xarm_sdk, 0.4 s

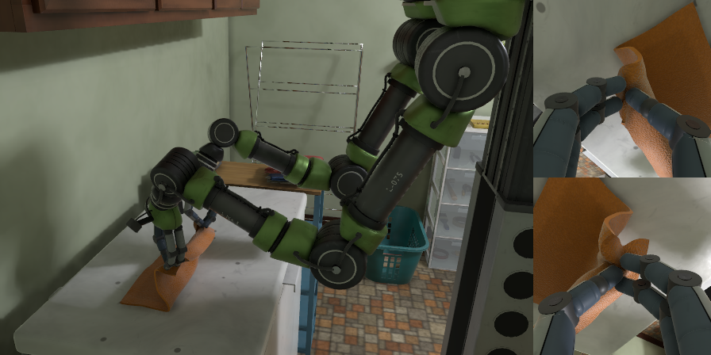R 588 -43 969, -5 0 -100, -72 -69 4, 0, tips 0 -8 145, 12 7 147, -12 -1 144. L 597 156 969, -5 0 -100, 79 -61 -5, 1, tips 0 12 145, 12 -5 147, -12 -6 147. Base. Camera 225 953 1496, 18 -92 -36, -98 -20 2
right.set_servo_cartesian([588.3, -43.3, 968.5, 177.9, 2.2, -46.5])
right.set_gripper_position(0)
right.move_thumb(0.0, -8.1, 144.7)
right.move_index(11.5, 7.0, 146.8)
right.move_middle(-11.5, -1.1, 144.1)
left.set_servo_cartesian([597.4, 156.3, 968.6, -177.4, 1.8, 52.5])
left.set_gripper_position(4)
left.move_thumb(0.0, 12.0, 145.2)
left.move_index(11.5, -5.1, 146.5)
left.move_middle(-11.5, -6.1, 147.3)
base.move(0.0, 0.0, 0.0)

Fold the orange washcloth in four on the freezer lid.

right.set_servo_cartesian([561.2, -42.6, 1023.0, 181.6, -1.2, -46.6])
right.move_thumb(0.0, 6.0, 137.8)
right.move_index(11.5, -6.7, 141.0)
right.move_middle(-11.5, -8.0, 140.5)
left.set_servo_cartesian([570.1, 157.1, 1023.0, -181.5, -1.3, 52.5])
left.set_gripper_position(0)
left.move_thumb(0.0, -4.3, 137.6)
left.move_index(11.5, 7.5, 140.2)
left.move_middle(-11.5, 8.6, 140.2)
base.move(0.1, -0.2, 0.0)
